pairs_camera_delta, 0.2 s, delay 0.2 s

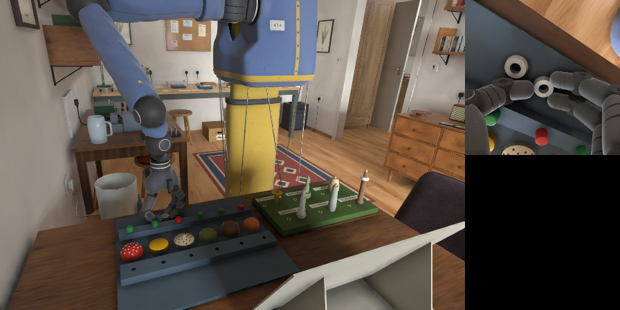R -222 206 921, -1 93 37, 66 -27 70, 17, tips 0 -22 158, 15 18 160, -15 18 160. Base. Camera 1293, 3 -93 -36

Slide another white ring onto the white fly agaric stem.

position x=+0 y=-2 z=-1 grip=-4 thumb thumb_x=+0 thumb_y=+3 thumb_z=-1 index index_x=+0 index_y=-1 index_z=-1 middle middle_x=+0 middle_y=-1 middle_z=-1 | base forward=+0 left=+0 turn_left=+0.0
